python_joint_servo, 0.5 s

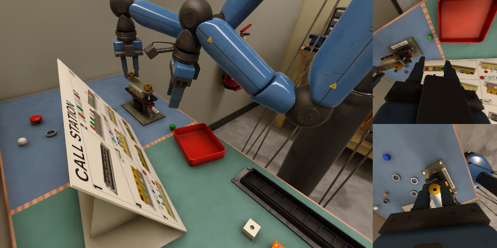R joints -10 34 74 0 -108 -103, 616 -124 141, 0 0 -100, -92 -38 0, 29. L joints -21 3 122 0 -111 -149, 441 74 157, 22 -9 -97, -16 98 -12, 50. Torso joints 800. Base. Camera 404 579 440, -1 -80 -60, -100 -2 5
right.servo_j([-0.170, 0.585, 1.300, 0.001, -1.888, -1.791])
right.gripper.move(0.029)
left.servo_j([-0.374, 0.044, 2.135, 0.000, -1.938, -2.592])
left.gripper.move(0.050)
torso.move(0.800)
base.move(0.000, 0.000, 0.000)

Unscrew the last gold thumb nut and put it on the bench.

right.servo_j([-0.169, 0.585, 1.311, 0.001, -1.897, -2.745])
right.gripper.move(0.000)
